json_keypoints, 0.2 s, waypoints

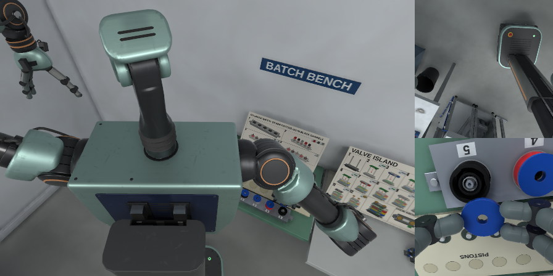R 250 -471 860, 0 0 -100, 53 85 0, 31, tips 0 -26 130, 12 21 131, -12 22 131. L 337 391 1447, 0 0 -100, 0 -100 0, 126, tips 0 75 145, 12 -74 147, -12 -74 147. Base. Camera -235 -92 1882, 66 0 -75, 0 -100 1
{"right": {"points": [250.0, -471.4, 979.6, 236.8, -492.9, 859.5, 264.0, -450.0, 859.6], "thumb": [0.0, -26.3, 130.4], "index": [11.5, 21.3, 130.7], "middle": [-11.5, 21.9, 130.9]}, "left": {"points": [337.3, 391.1, 1566.5, 337.1, 317.9, 1446.6, 337.2, 464.0, 1446.4], "thumb": [0.0, 75.2, 145.4], "index": [11.5, -74.1, 146.5], "middle": [-11.5, -74.1, 146.5]}, "base": [0.0, 0.0, 0.000]}

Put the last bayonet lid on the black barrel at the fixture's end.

{"right": {"points": [235.1, -473.2, 976.2, 227.8, -489.8, 856.2, 243.4, -456.8, 856.3], "thumb": [0.0, -8.4, 120.4], "index": [11.5, 8.0, 124.2], "middle": [-11.5, 7.6, 124.3]}, "left": {"points": [337.7, 391.2, 1566.4, 337.6, 318.1, 1446.5, 337.6, 464.2, 1446.3]}, "base": [0.0, 0.1, 0.000]}
